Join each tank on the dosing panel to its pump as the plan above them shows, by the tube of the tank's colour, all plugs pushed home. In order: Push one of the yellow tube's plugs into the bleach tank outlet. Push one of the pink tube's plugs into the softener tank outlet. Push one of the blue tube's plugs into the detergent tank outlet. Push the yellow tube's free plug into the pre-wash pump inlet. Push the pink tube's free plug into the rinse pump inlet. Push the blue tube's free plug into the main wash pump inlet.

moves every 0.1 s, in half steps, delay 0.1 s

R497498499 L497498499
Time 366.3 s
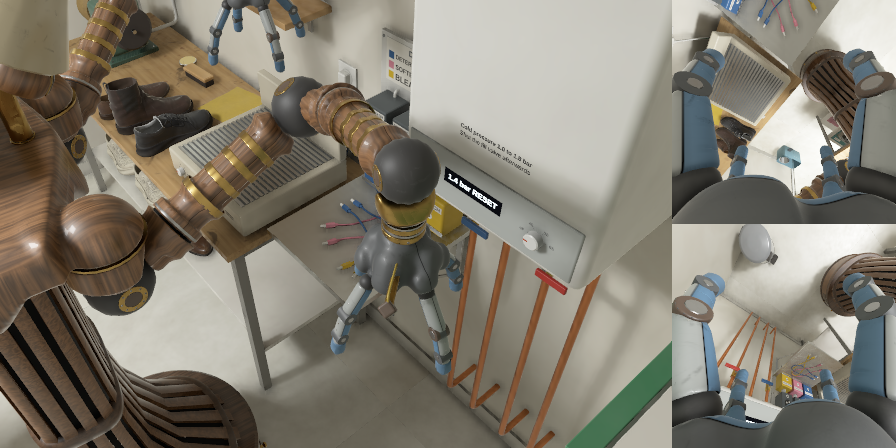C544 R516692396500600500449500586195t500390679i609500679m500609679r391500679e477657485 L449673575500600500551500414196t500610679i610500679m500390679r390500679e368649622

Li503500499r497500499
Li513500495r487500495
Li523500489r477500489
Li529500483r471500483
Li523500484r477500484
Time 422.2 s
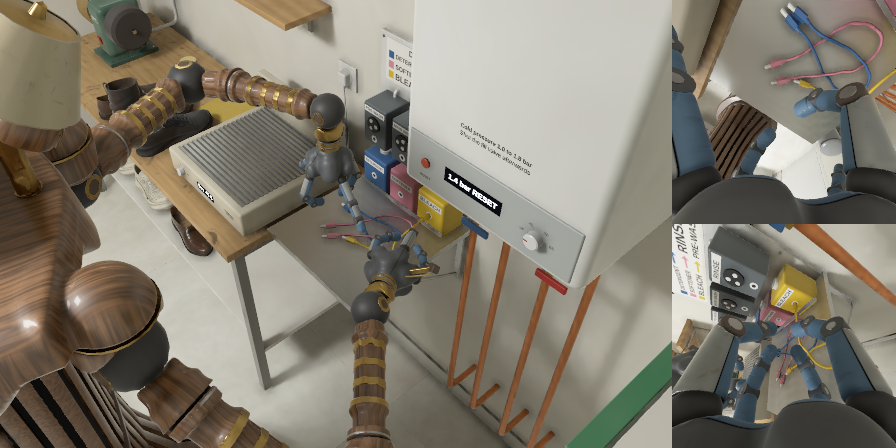C544 R532777512535525590461592489036t500472679i527500679m500528679r472500679e492763346 L486775554498600503585500553043t500531663i646500657m500469663r354500658e395711601

L497498499500526500500
L497498499500526500500
L497498499502526499500
L497498499502526499500
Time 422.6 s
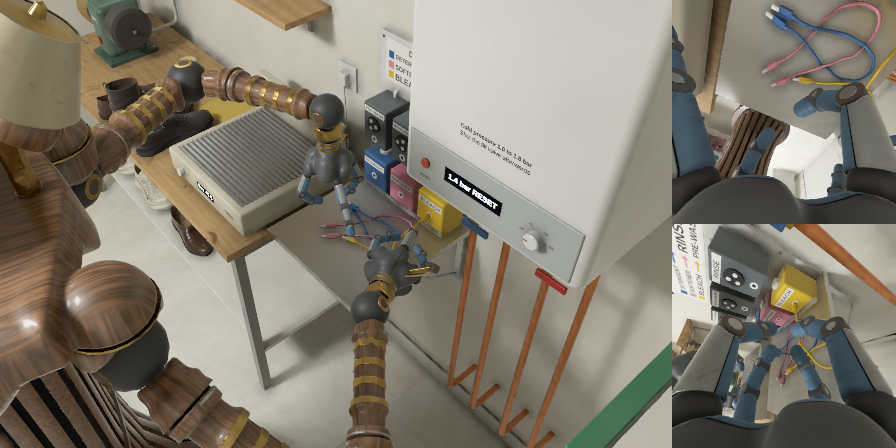C544 R532777513535525590462592489036t500472679i527500679m500528679r472500679e492763346 L486775554499600503595500532043t500531663i646500657m500469663r354500658e395711601

L497498499500526500500
L497498499500526500500
L497498499502524499500
L497498499502526499500
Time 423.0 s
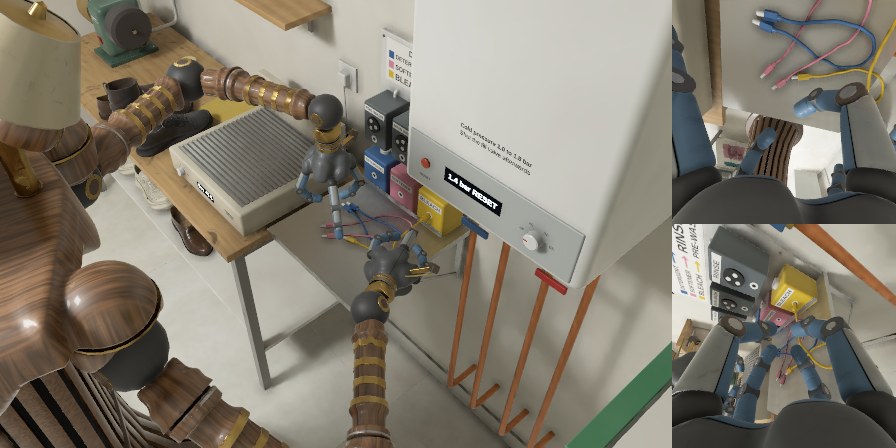C544 R532777513535526590462592489036t500472679i527500679m500528679r472500679e492763346 L486775554500600504599500512043t500531663i646500657m500469663r354500658e394710601

L499498498500526500500
L499500498500526500500
L497500499500526500500e504508498
L497498499500526500500
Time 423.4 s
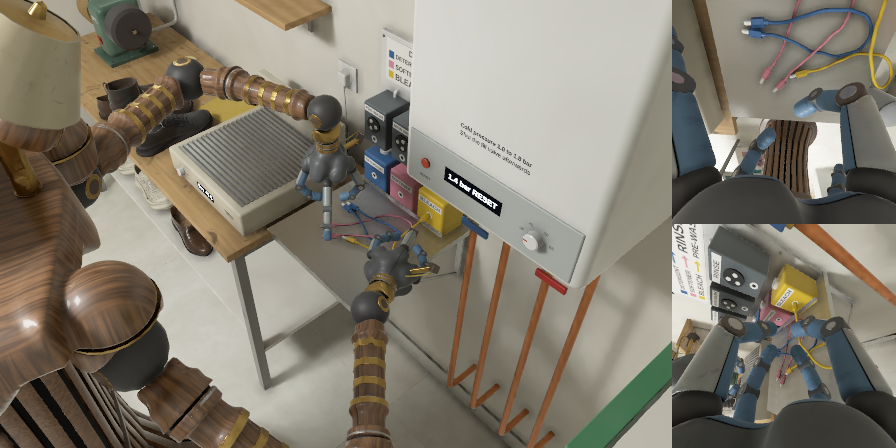C544 R532777513535526590462592489036t500472679i527500679m500528679r472500679e492763346 L486775554500600504600500492043t500531663i646500657m500469663r354500658e394709601

L497498499502526499500
L497498499502524499500
L497498499500526500500
L499498498500526500500
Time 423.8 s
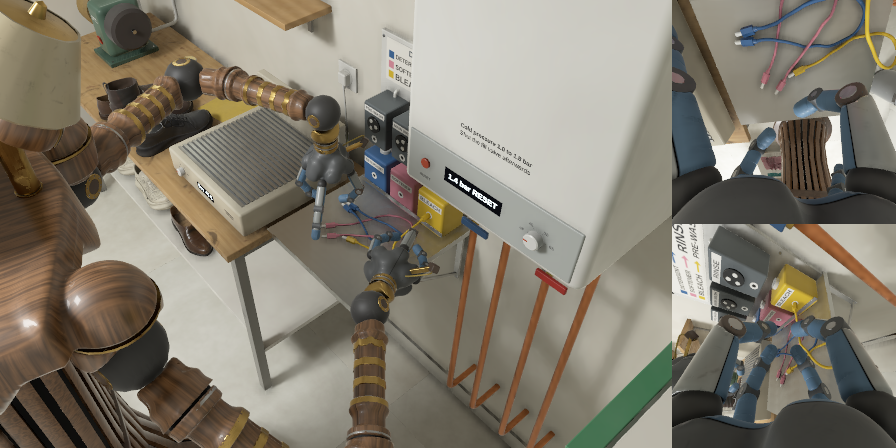C544 R532777513535525590462592489036t500472679i527500679m500528679r472500679e492763346 L486775554501600505596500473043t500531663i646500657m500469663r354500658e393710601

L499498498502526499500
L497498499502526499500
L497498499500526500500
L497498499500526500500
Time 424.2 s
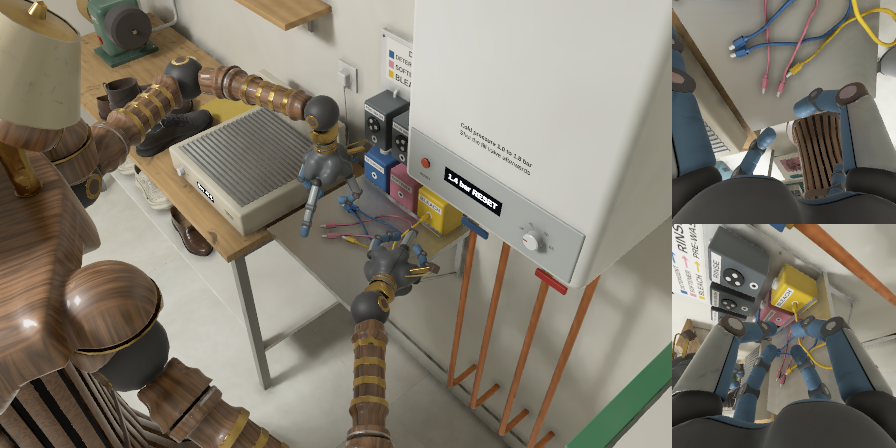C544 R532777513535526590462592489036t500472679i527500679m500528679r472500679e492763346 L486775554503600505590500456043t500531663i646500657m500469663r354500658e393709602

L498498501502526499500
L497500499502526499500
L497502499500524500500
L490514499499526498500
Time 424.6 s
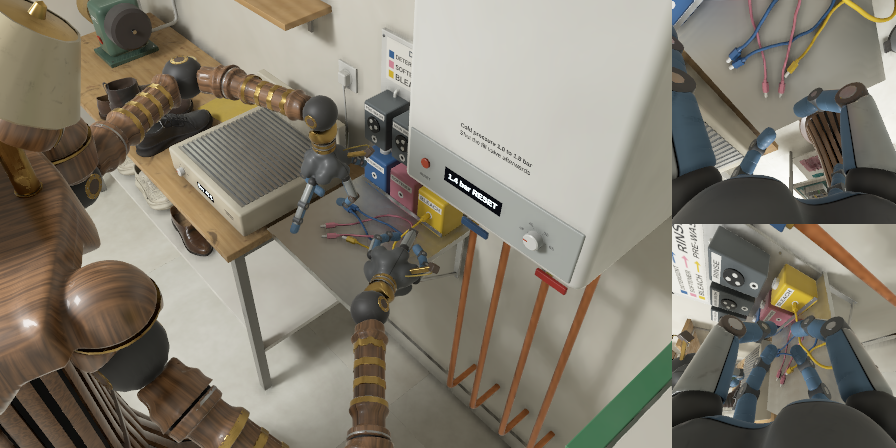C544 R532777513535526590462592489036t500472679i527500679m500528679r472500679e492763346 L485775554504600505577500437043t500531663i646500657m500469663r354500658e392708602

L481532499499526498500
L474554498500526500500e482538505
L471566498500524500500e480544504
L474570498502520499500e477546504
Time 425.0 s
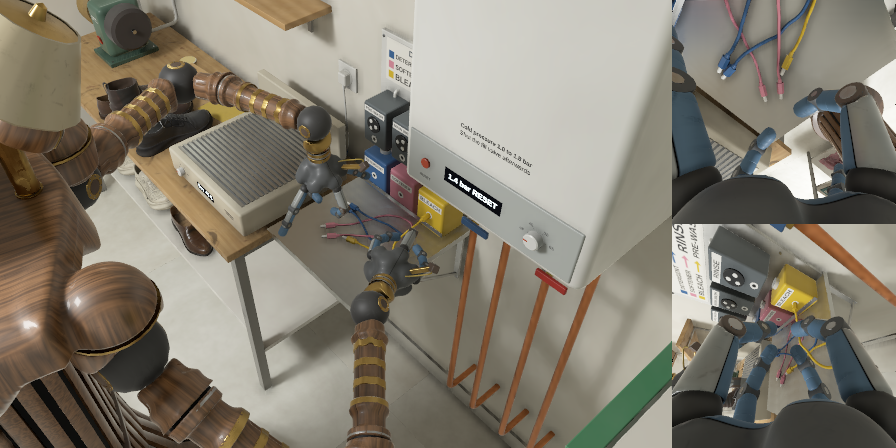C544 R532777512535526590462592489036t500472679i527500679m500528679r472500679e492764346 L482784554505600504563500422043t500531663i646500657m500469663r354500658e389713603

L478568498502514499500e480542502
L485558497500508500500e491530500
L492538498e499520498
L497516499
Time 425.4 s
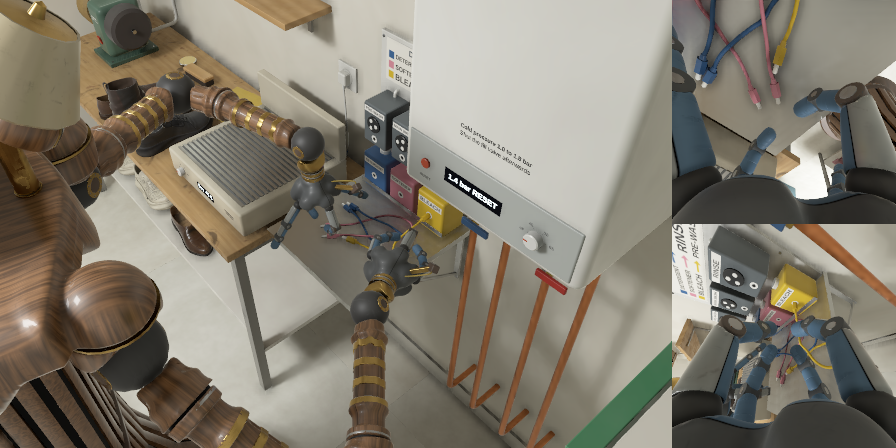C544 R532777513535526590462592489036t500472679i527500679m500528679r472500679e492763346 L478798554506600504555500417043t500531663i646500657m500469663r354500658e384721604

L497504499
hold
hold
hold
hold
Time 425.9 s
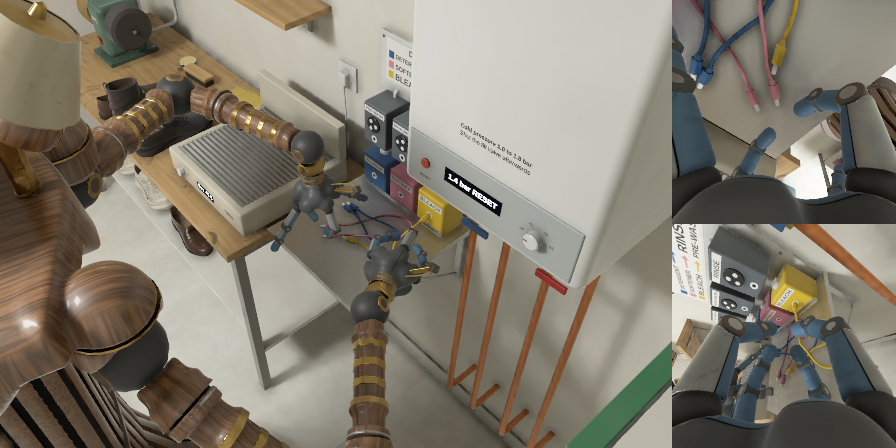C544 R532777513535526590462592489036t500472679i527500679m500528679r472500679e492763346 L478799553506600504556500417043t500531663i646500657m500469663r354500658e384722604

R498498501 L498498501
R496500502
L498498501
L498498501
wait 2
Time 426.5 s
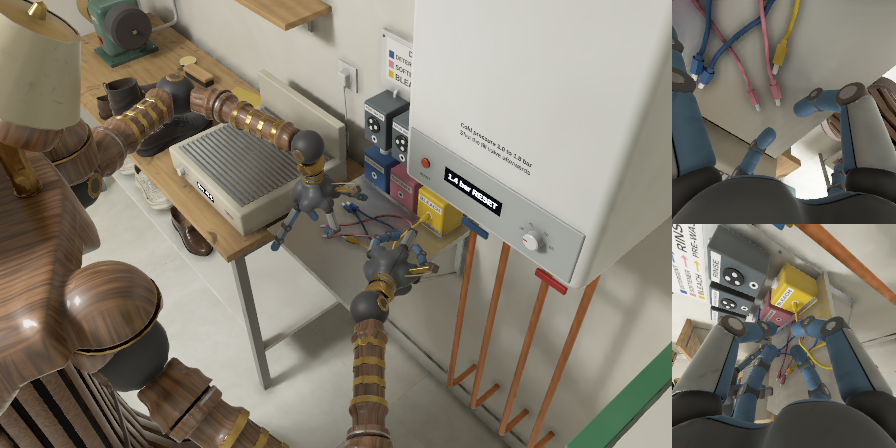C544 R532777513535526590462592489036t500472679i527500679m500528679r472500679e492764346 L478799554506600504556500417043t500531663i646500657m500469663r354500658e384722604

L508518507
L518538513499502498500
L519548514499504498500
L515548510
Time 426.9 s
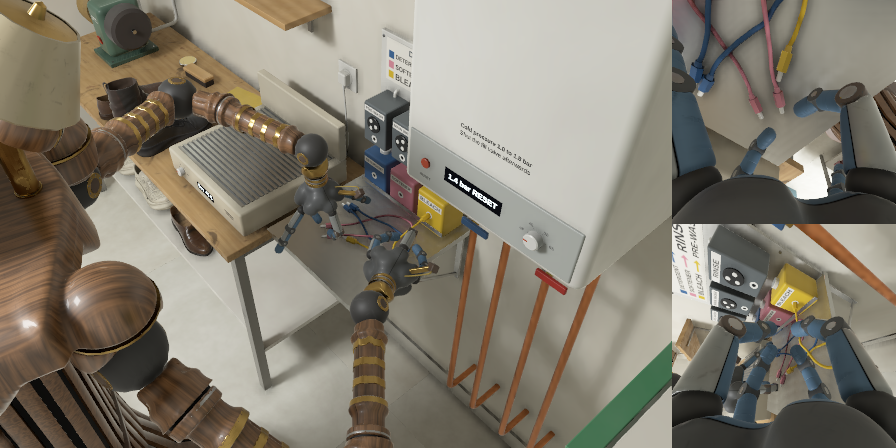C544 R532777513535526590462592489036t500472679i527500679m500528679r472500679e492764346 L481805556506600503555499416043t500531663i646500657m500469663r354500658e385724603

L507542505
L504534503t500497500m500503500
L500520500t500495500m500505500
Lt500495500
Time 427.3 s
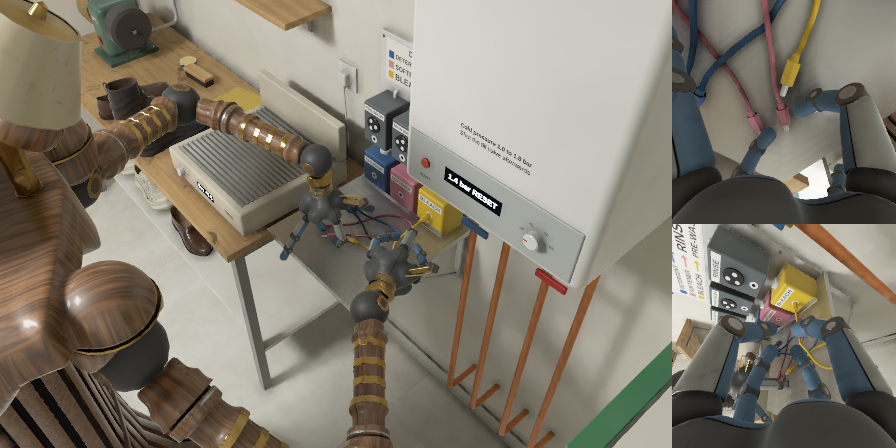C544 R532777513535526590462592489036t500472679i527500679m500528679r472500679e492764346 L483814557506600503554500416040t500530663i646500657m500471662r354500658e386729602

Lt500495500m500504500
Lt500495500m500504500
Lt500496500m500504500
Lt500495500m501504501
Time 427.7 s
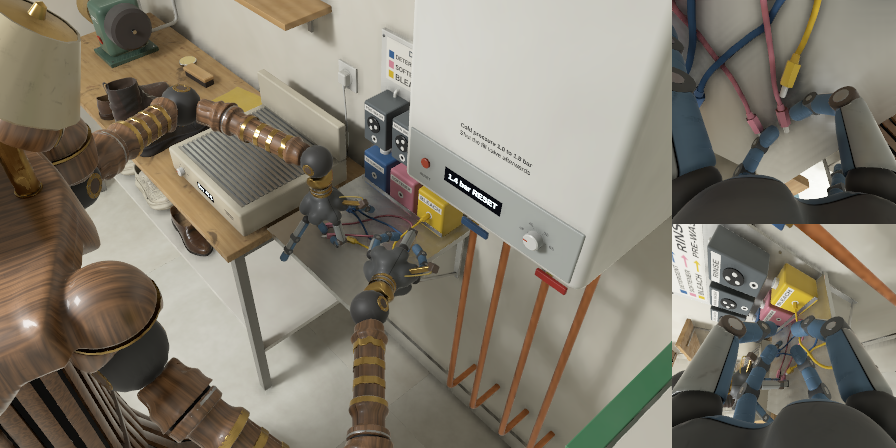C544 R532777513535526590462592489036t500472679i527500679m500528679r472500679e492764346 L483814557506600504554500416027t500523663i646500657m499476662r354500658e386729602

Lt500495500m501504501
Lt500495500m500504500
Lt500495500m500505500
Lt500495500m500505500
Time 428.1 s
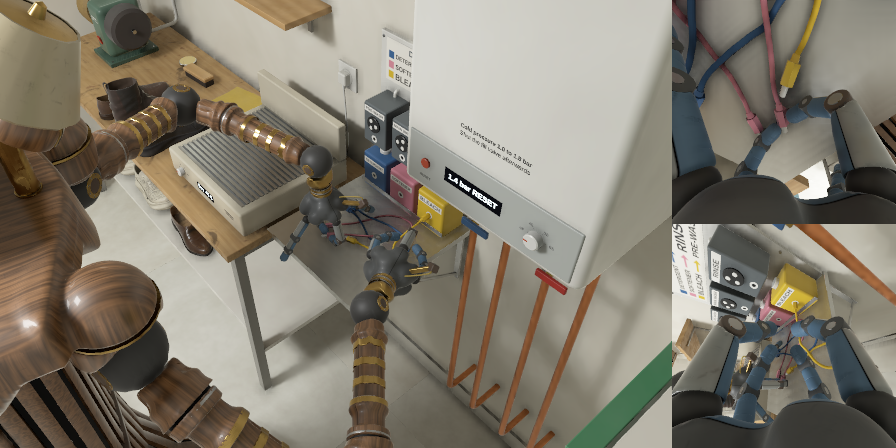C544 R532777513535526590462592489036t500472679i527500679m500528679r472500679e492764346 L483814557506600504554500416017t500517663i646500657m500481663r354500658e386729602

Lt500500499m500501500
Lt500497497i497500502m500505496r502500502
Lt500495496i496500503m500508495r505500504
Lt500494497i494500505r506500505
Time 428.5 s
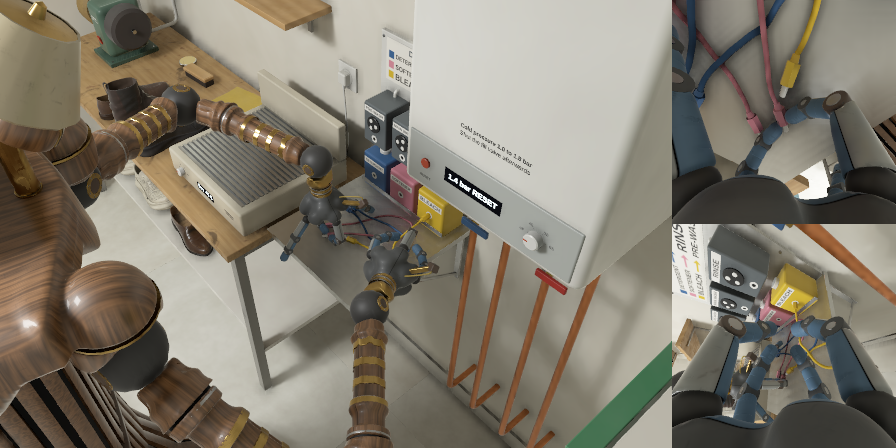C544 R532777513535526590462592489036t500472679i527500679m500528679r472500679e492764346 L483814557506600504554500416012t500515662i644500659m500484662r355500658e386729602

Li495500504r506500505
Lt500494497i495500504r504500504
Lt500494496i496500503m500507496r504500503
Lt500493495m500508495
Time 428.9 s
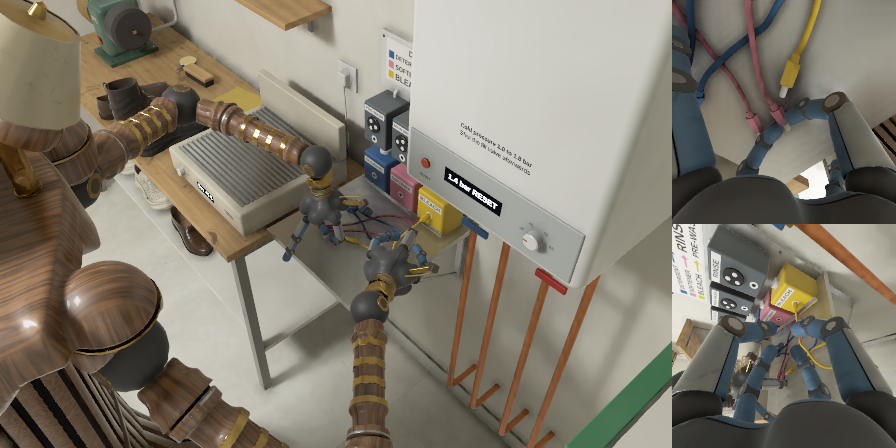C544 R532777513535526590462592489036t500472679i527500679m500528679r472500679e492764346 L483814557506600503554499416010t500514663i638500664m500485662r361500664e386729602

Li497500502m500509494r501500500
Lt500492494m500510493r502500501
Li498500502m501511492
hold
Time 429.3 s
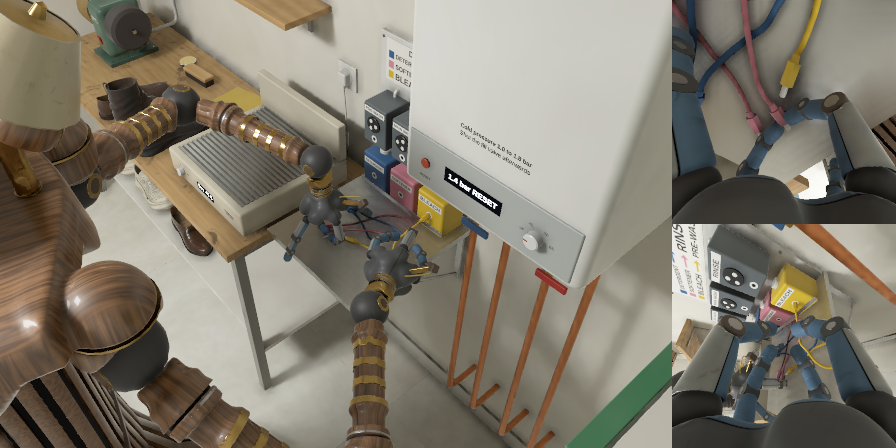C544 R532777513535526590462592489036t500472679i527500679m500528679r472500679e492764346 L483814557506600503554499416009t500514663i636500665m499485662r364500666e386729602

Lt500491493i497500502m501513491r502500502
L499494498
L499472498t500490493m501514490r502500502
L499446498t500490492i498501502r502500501
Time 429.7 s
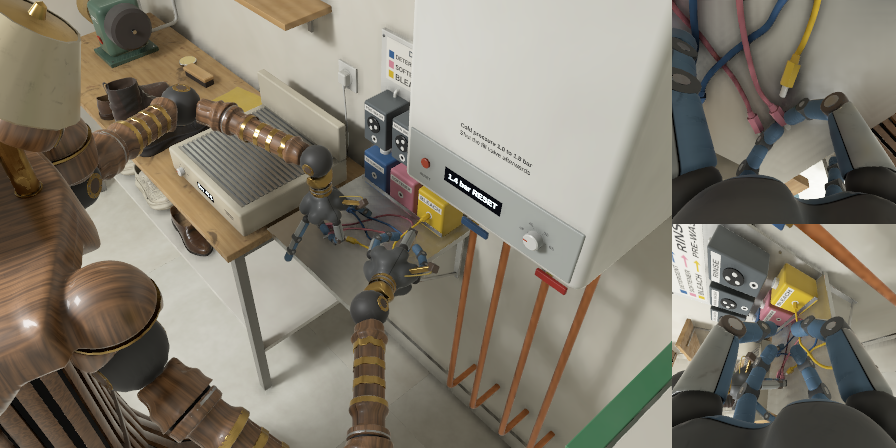C544 R532777513535526590462592489036t500472679i527500679m500528679r472500679e492764346 L483813557506600503554499416009t500513663i634499667m499485662r366500667e386729602

L502426499t500489492i498501501m501515489e506470503
L501414497
L501408497491500496500t500488491i498500501m501517488r501500501
L502408499483500489500
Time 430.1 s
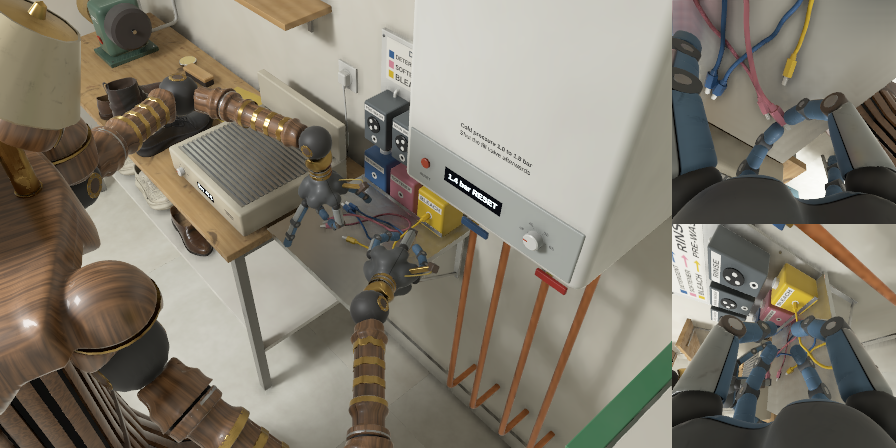C544 R532777513535525590462592489036t500472679i527500679m500528679r472500679e492764346 L483796557507600503554498416009t500513663i631500669m499485662r368500668e386722603

L499410503472500481500t500488489i499500501m501518486r503500502
L497408504461500476500
L500402504458500473500t500487488i498500502m501519484e425546509
L501396502458500473500
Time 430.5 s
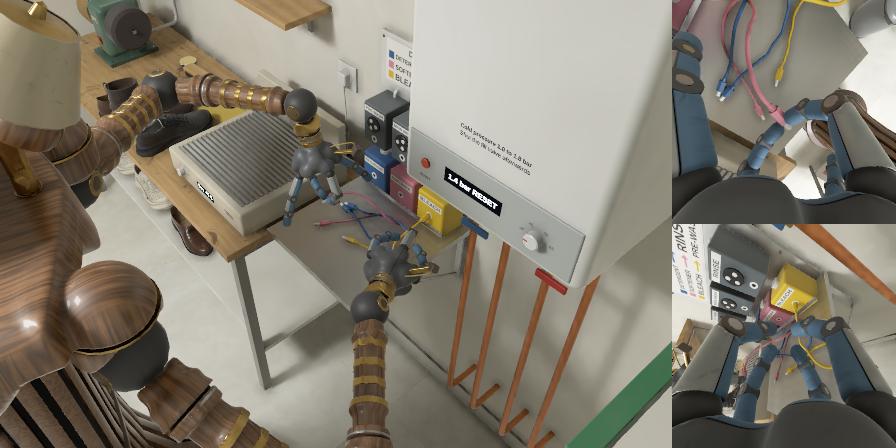C544 R532777513535525590462592489036t500472679i527500679m500528679r472500679e492764346 L484776556521596480552472419008t500513663i630500669m498485662r371500670e374721606

L503392501458500473500t500486488i497500501m502520483r501500501
L504392500457500471500i499500500m503521482r502500501
L504392500457500471500t500486488i499500500m504522482
L504394500458500473500t500485487i499500501m504522481r502500501
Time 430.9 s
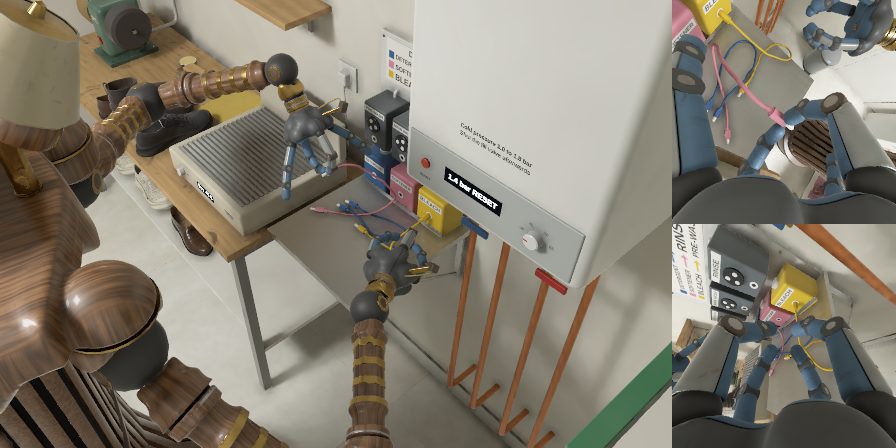C544 R532777513535526590462592489036t500472679i527500679m500528679r472500679e492764346 L486752556539579453542439433008t500513662i628500671m497485662r372500671e362730607

L504394498456500474500
L504394498457498476500t500484487i497500502m504524480r502500501
L505392497460490490500t500484486m504524479
L506390494464480509500m504525478r502500501
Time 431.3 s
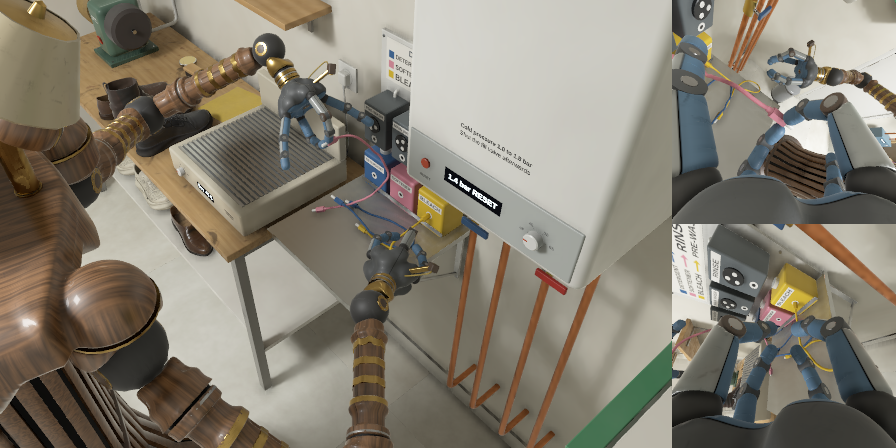C544 R532777513535526590462592489036t500472679i527500679m500528679r472500679e492764346 L487728555552553433531415457008t500512662i626500672m497485662r374500672e358739605

L507388492466476521500
L507388492468474525500t499483485i498500501m504526476r502500501
L506390494468474525500
L504390495468474525500t500482484i497500501m505527475r502500501
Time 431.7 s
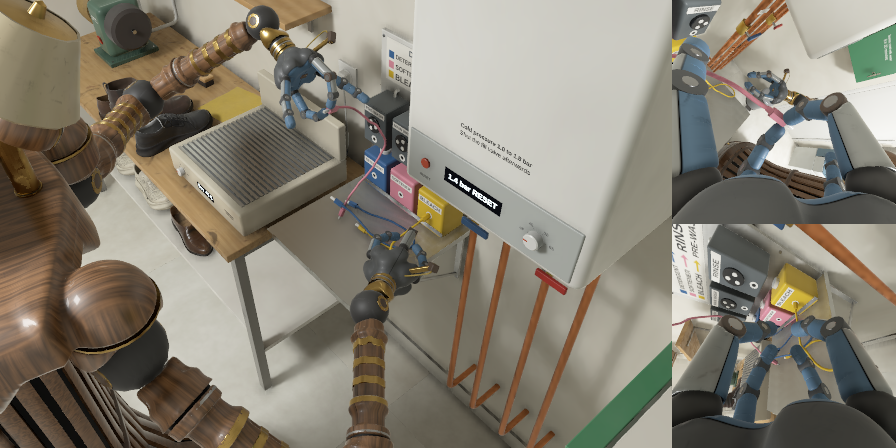C544 R532777513535525590462592489036t500472679i527500679m500528679r472500679e492764346 L489703554557545431550415486008t500512662i624500673m497485662r376500673e360728607

L504392495468474525500m505528474r502500501
L505398493468474525500t500481483i498500501m505529473r502500501
L503420494468474525500
L502442495468474525500t500481482i498500501m505530471r502500501
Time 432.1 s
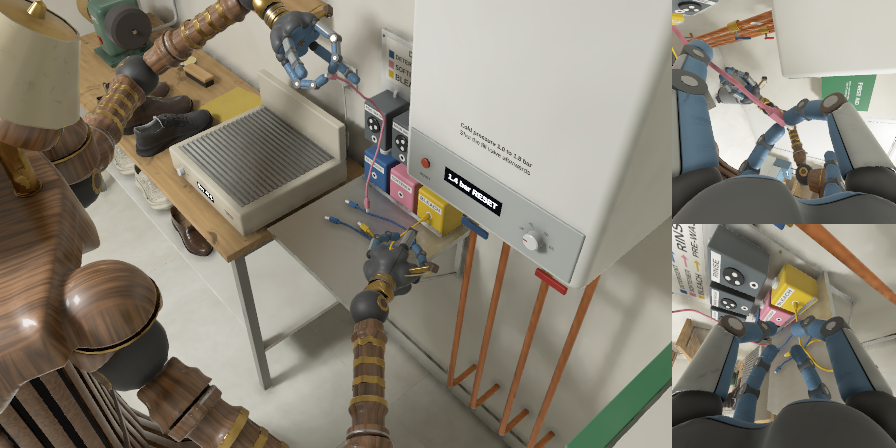C544 R532777513535525590462592489036t500472679i527500679m500528679r472500679e492764346 L490681554562540432566427517008t500512662i622500674m497485662r378500674e360711609

L498470496468474525500
L496490497468474525500t499480481i498500501m505531469r503500501
L496500497468474525500
L497500499468474525500t499479480i498500501m505532468r502500501
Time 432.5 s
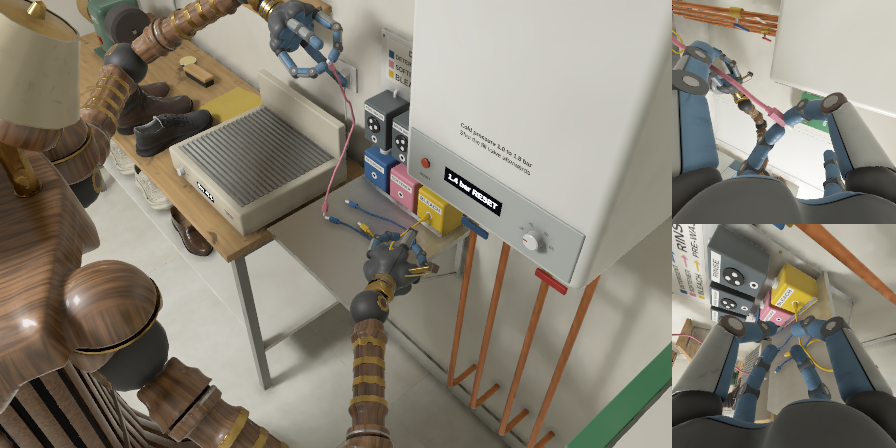C544 R532777513535526590462592489036t500472679i527500679m500528679r472500679e492764346 L491675554567537436572450547008t500512662i620500675m497485662r381500675e355702610

L498498496469474526500
L498498496471474525500t500477478i498500501m503533467r502500501
L497498495471474525500
L496498497471476525500i497500501r502500501
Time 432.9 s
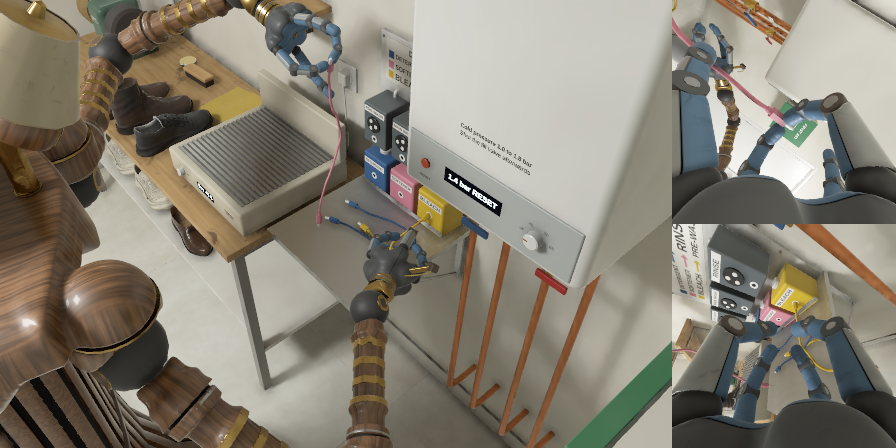C544 R532777513535526590462592489036t500472679i527500679m500528679r472500679e492764346 L491676554572536441568478570008t500512662i618500676m497485662r382500676e347695609

L495498496475480521500
L498498496483486514500
L498498496492492507500
L499498498
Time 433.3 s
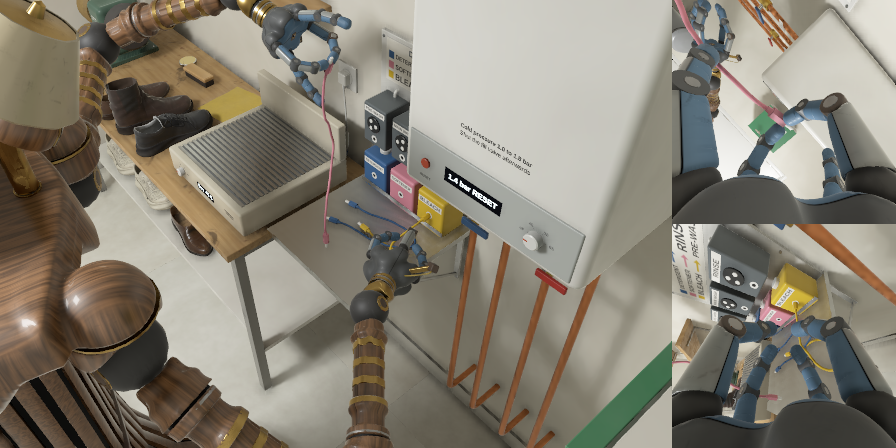C544 R532777513535526590462592489036t500472679i527500679m500528679r472500679e492764346 L491675554575537445559500580008t500512662i616501677m497485662r384500676e342686608

hold
hold
hold
hold
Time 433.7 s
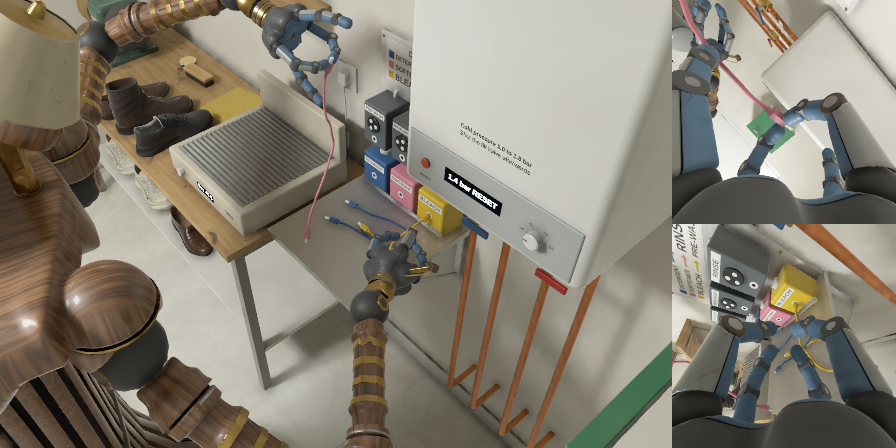C544 R532777513535526590462592489036t500472679i527500679m500528679r472500679e492764346 L491675554575537445559500581008t500512662i615501677m497485662r384500677e341686608

hold
L497498495
L496498493
L497498495
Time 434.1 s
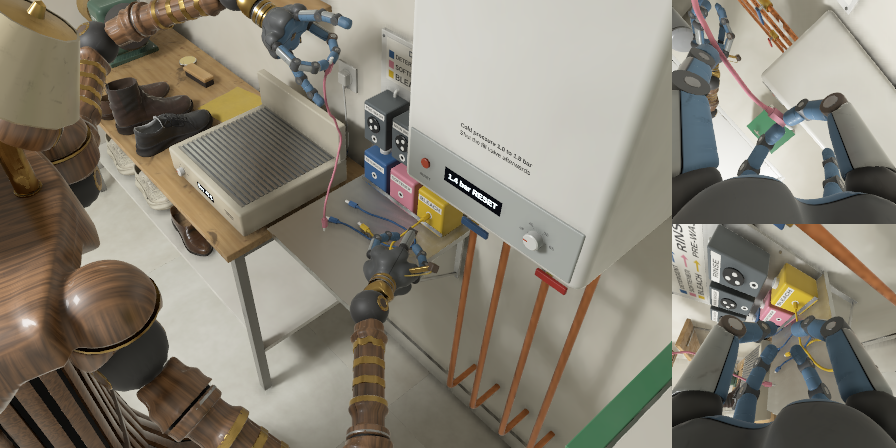C544 R532777513535526590462592489036t500472679i527500679m500528679r472500679e492764346 L491675554575537445559500581008t500512662i615500677m497485662r384500677e341686608

hold
hold
hold
hold
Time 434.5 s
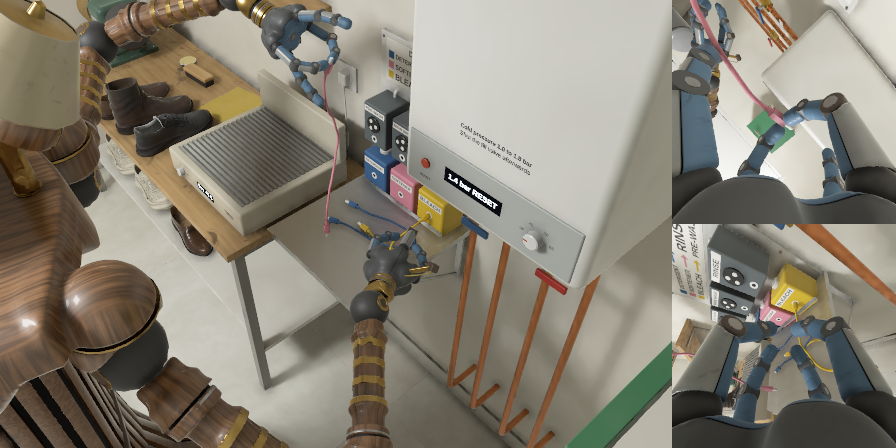C544 R532777513535526590462592489036t500472679i527500679m500528679r472500679e492764346 L490675553575537445559500581008t500512662i615500677m497485662r384500677e341685608

hold
hold
hold
hold
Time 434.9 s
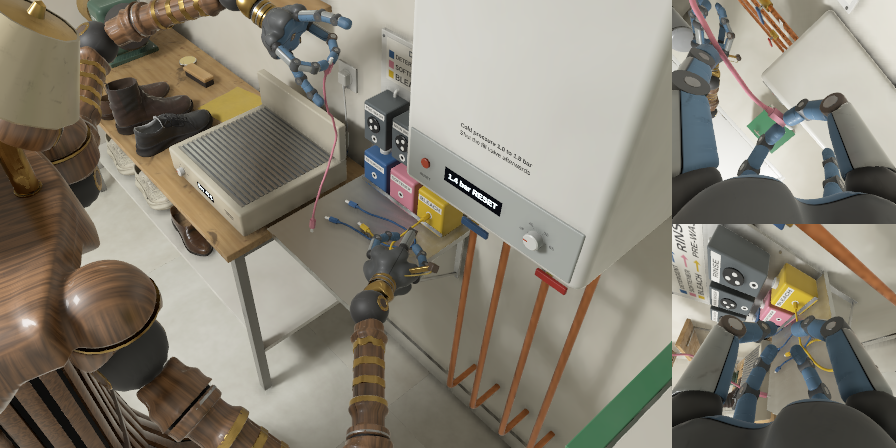C544 R532777513535526590462592489036t500472679i527500679m500528679r472500679e492764346 L490675553575537445559500581008t500512662i615500677m497485662r384500677e341686608

hold
hold
hold
hold
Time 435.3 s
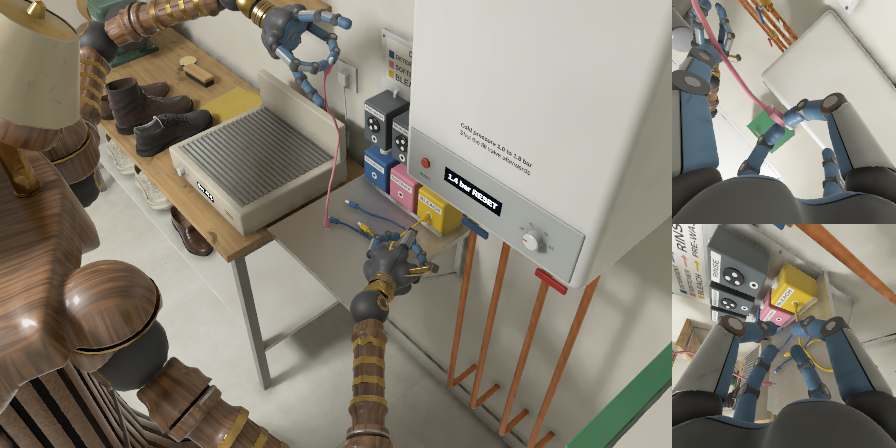C544 R532777513535526590462592489036t500472679i527500679m500528679r472500679e492764346 L490675553575537445559500581008t500512662i615500677m497485662r384500677e341686608

hold
hold
hold
hold
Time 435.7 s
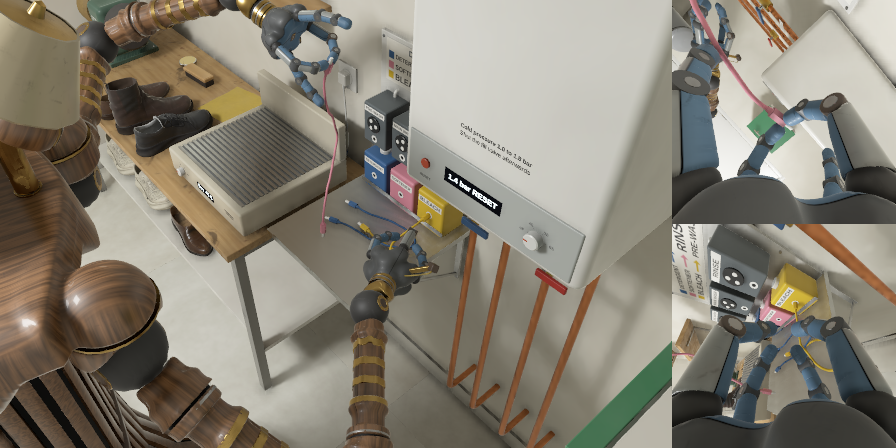C544 R532777513535526590462592489036t500472679i527500679m500528679r472500679e492764346 L490675553575537445559500581008t500512662i615500677m497485662r384500677e341686608

hold
hold
hold
hold
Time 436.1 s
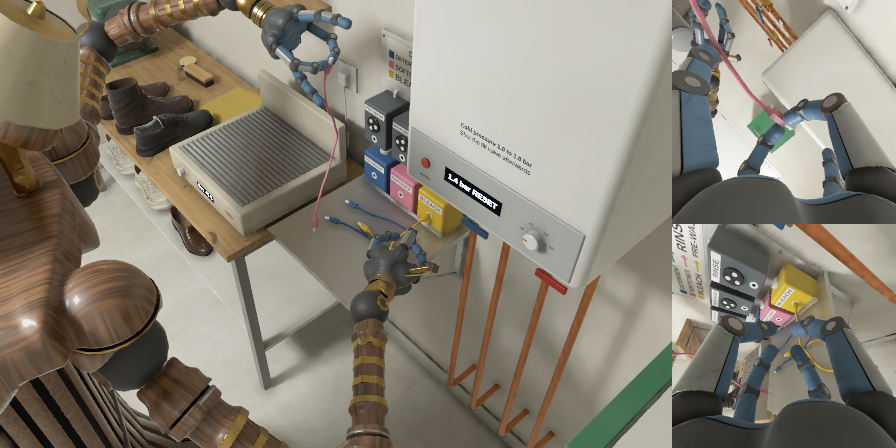C544 R532777513535526590462592489036t500472679i527500679m500528679r472500679e492764346 L490675553575537445559500581008t500512662i615500677m497485662r384500677e341686608

hold
hold
hold
hold
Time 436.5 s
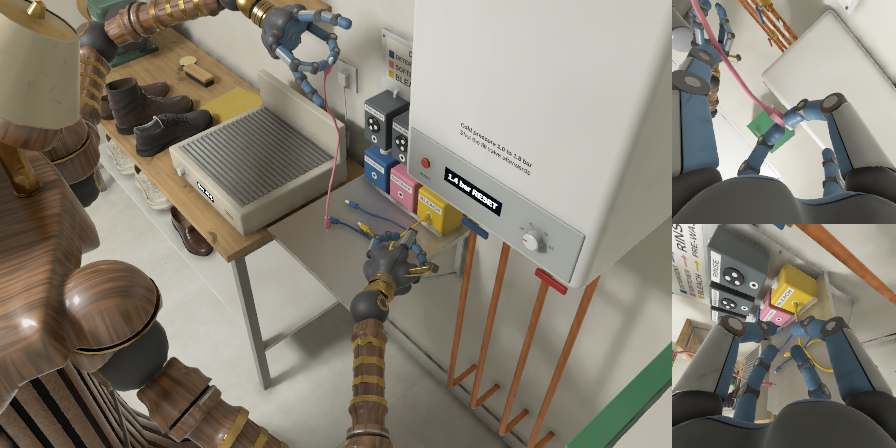C544 R532777513535526590462592489036t500472679i527500679m500528679r472500679e492764346 L490675553575537445559500581008t500512662i615500677m497485662r384500677e341685608

hold
hold
hold
hold
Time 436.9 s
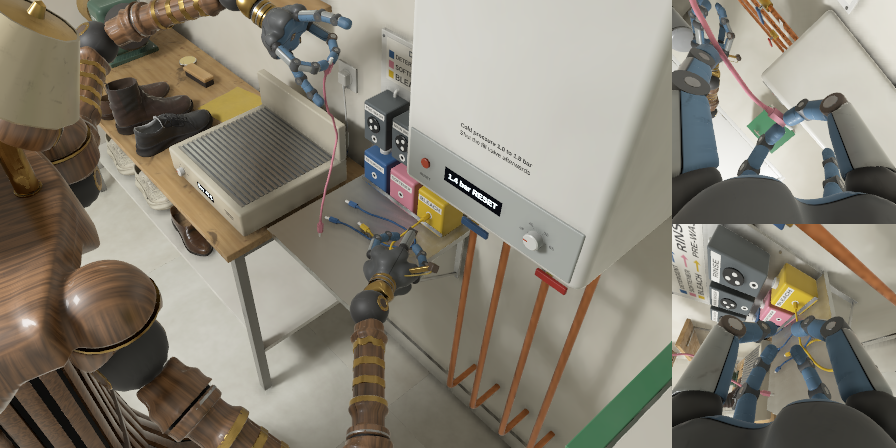C544 R532777513535526590462592489036t500472679i527500679m500528679r472500679e492764346 L490675553575537445559500581008t500512662i615500677m497485662r384500677e341685608

hold
hold
hold
hold
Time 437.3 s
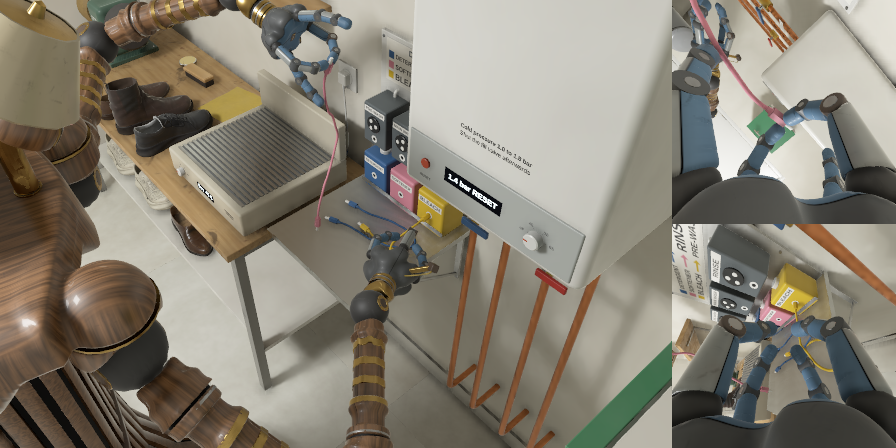C544 R532777513535526590462592489036t500472679i527500679m500528679r472500679e492764346 L490675553575537445559500581008t500512662i615500677m497485662r384500677e341686608

hold
hold
hold
hold
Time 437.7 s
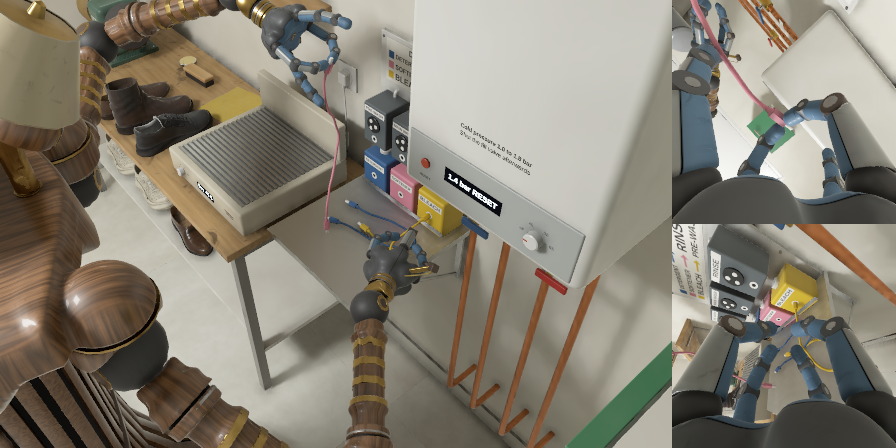C544 R532777513535526590462592489036t500472679i527500679m500528679r472500679e492764346 L490675553575537445559500581008t500512662i615500677m497485662r384500677e341685608

hold
hold
hold
hold
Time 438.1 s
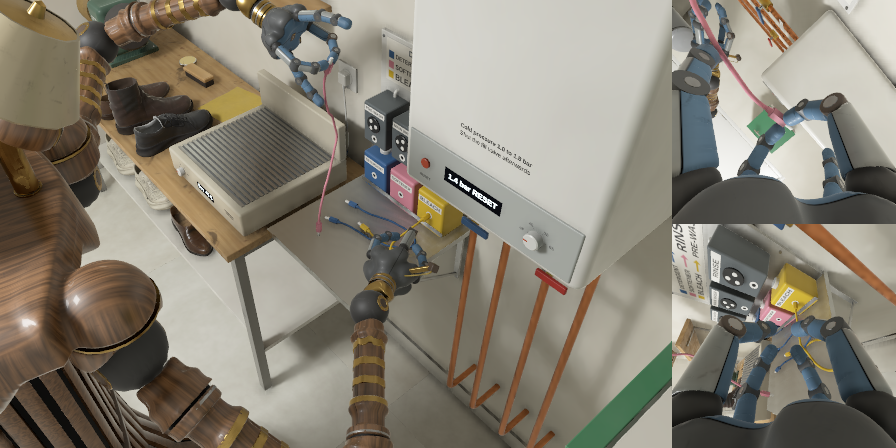C544 R532777513535526590462592489036t500472679i527500679m500528679r472500679e492764346 L490675553575537445559500581008t500512662i615500677m497485662r384500677e341686608

hold
hold
hold
hold
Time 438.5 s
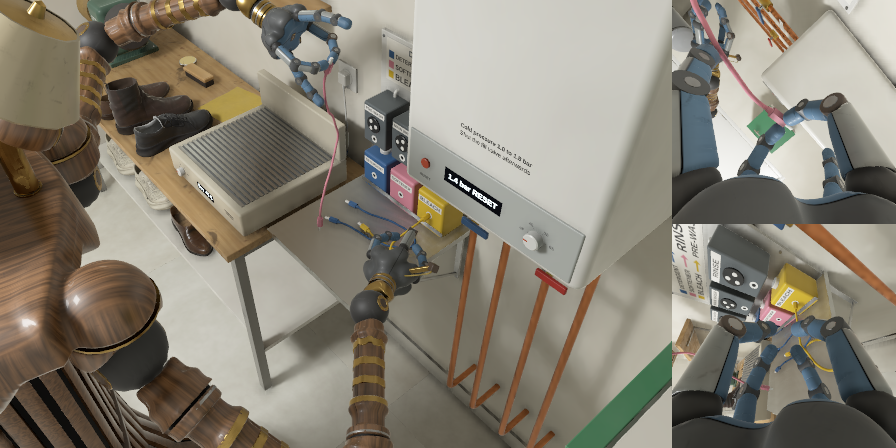C544 R532777513535526590462592489036t500472679i527500679m500528679r472500679e492764346 L490675553575537445559500581008t500512662i615500677m497485662r384500677e341685608

hold
hold
hold
hold
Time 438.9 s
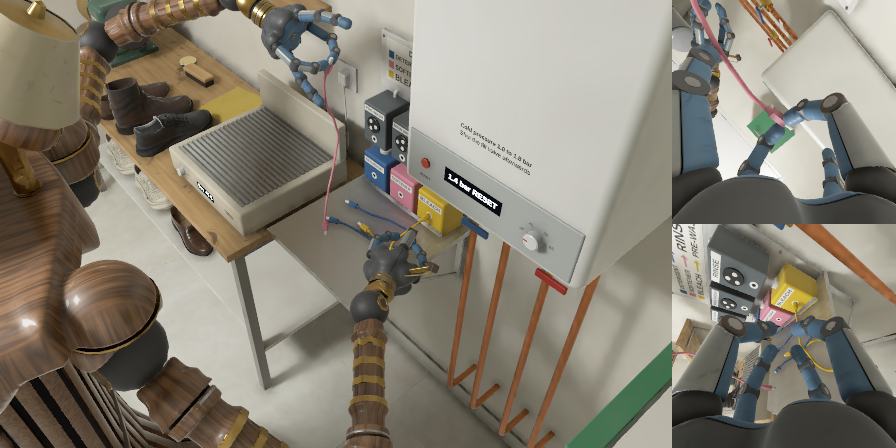C544 R532777513535526590462592489036t500472679i527500679m500528679r472500679e492764346 L490675553575537445559500581008t500512662i615500677m497485662r384500677e341685608

hold
hold
hold
hold
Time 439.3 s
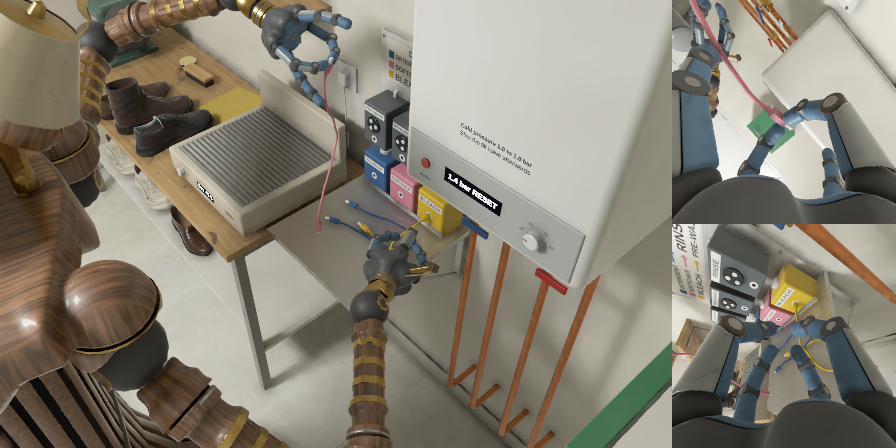C544 R532777513535526590462592489036t500472679i527500679m500528679r472500679e492764346 L490675553575537445559500581008t500512662i615500677m497485662r384500677e341686608

hold
hold
hold
hold
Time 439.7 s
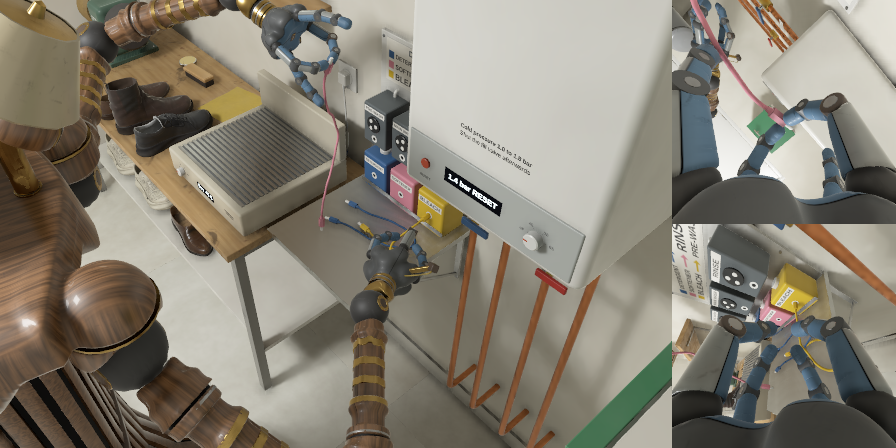C544 R532777513535526590462592489036t500472679i527500679m500528679r472500679e492764346 L490675553575537445559500581008t500512662i615500677m497485662r384500677e341685608

hold
hold
hold
hold
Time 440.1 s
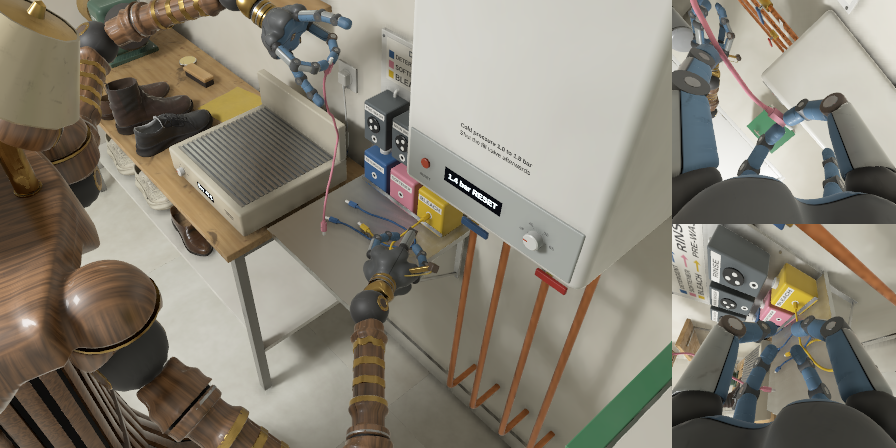C544 R532777513535526590462592489036t500472679i527500679m500528679r472500679e492764346 L490675553575537445559500581008t500512662i615500677m497485662r384500677e341685608

hold
hold
hold
hold
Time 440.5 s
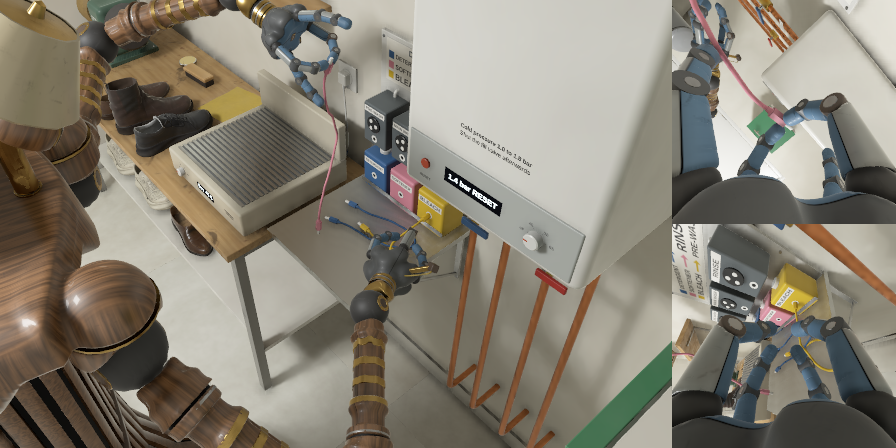C544 R532777513535526590462592489036t500472679i527500679m500528679r472500679e492764346 L490675553575537445559500581008t500512662i615500677m497485662r384500677e341686608

hold
hold
hold
hold
